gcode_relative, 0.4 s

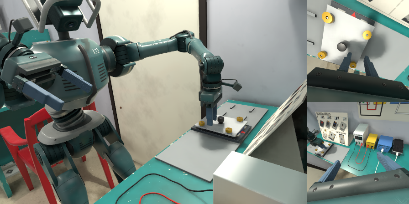R 395 -195 1112, 70 40 -59, 52 -85 4, 110. L 480 273 871, 0 0 -100, 15 -99 0, 38. Base. Camera 810 -392 1234, -64 68 -35, 75 65 -10

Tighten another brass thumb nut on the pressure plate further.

T2 G91 G1 X37.6 Y0.3 Z-0.3 A0.3 B0.3 C43.1 S34.7
